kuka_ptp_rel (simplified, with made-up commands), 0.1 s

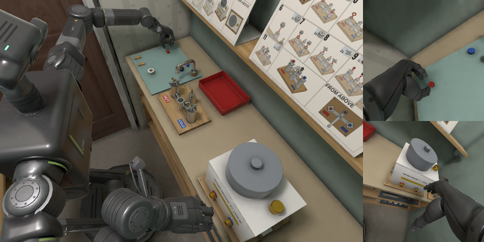R joints 89 82 -60 138 -102 86 -125, 362 -292 237, 0 0 -100, 100 0 0, 96, tips 15 -12 123, 21 106 124, 4 106 125, -13 107 122, -28 104 102. L joints 113 89 -124 75 85 -40 15, 432 674 62, 0 -1 -100, -91 -42 1, 28, tips 15 -25 124, 24 -68 125, 6 -68 126, -10 -40 66, -22 -39 60. Torso joints 258. Base. Camera 347 -406 834, 8 56 -82, 99 -17 -2

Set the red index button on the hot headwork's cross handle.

L: GRIP(28.7)
